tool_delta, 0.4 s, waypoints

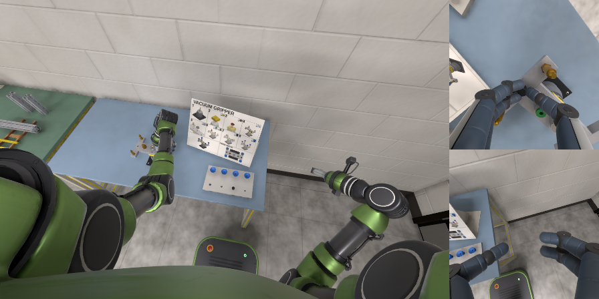R 397 638 279, 23 80 56, 93 -1 -37, 44, tips 0 -31 129, 12 30 131, -12 30 131. L -308 844 510, 4 100 2, -88 5 -47, 3, tips 0 11 144, 12 -8 146, -12 -10 146. Base. Camera 969, 0 85 52, 100 0 0

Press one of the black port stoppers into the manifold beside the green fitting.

R501499500500500500499t500500500i500500500m500500500 L501501498500500500497t500485494i500511495m500511496 B500500500
